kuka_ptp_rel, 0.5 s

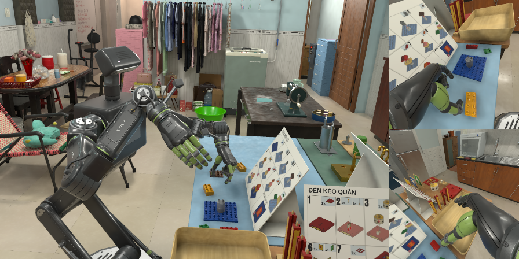R joints 78 53 -33 112 52 -105 96, 528 -295 352, 50 41 -76, 64 -77 0, 96, tips 15 -12 123, 21 106 124, 4 106 125, -13 107 122, -28 104 102. L joints 50 41 -48 109 66 -69 33, 476 86 73, -17 -32 -93, -89 46 1, 42, tips 15 -8 118, 15 -85 119, 6 -43 74, -10 -41 66, -21 -39 60. Torso joints 345. Base. Camera 850 -1145 739, -35 88 -33, 92 38 3

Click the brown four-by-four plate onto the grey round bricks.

L: PTP_REL {A1 -1.14, A2 10.35, A3 2.38, A4 2.19, A5 12.86, A6 -1.43, A7 -26.03}
L: GRIP(42.1)
